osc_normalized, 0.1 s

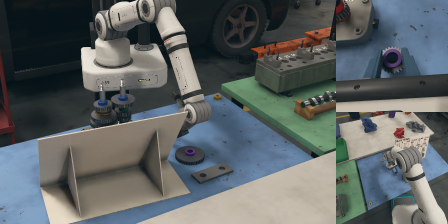R 489 141 41, -66 -34 -67, -45 89 0, 32. Base. Camera 1887 -135 902, -86 18 -48, 19 98 2

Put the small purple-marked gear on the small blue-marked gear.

[0.026, -0.035, 0.128, 0.000, 0.000, 0.000, 0.70, 0.000, 0.000, 0.000]
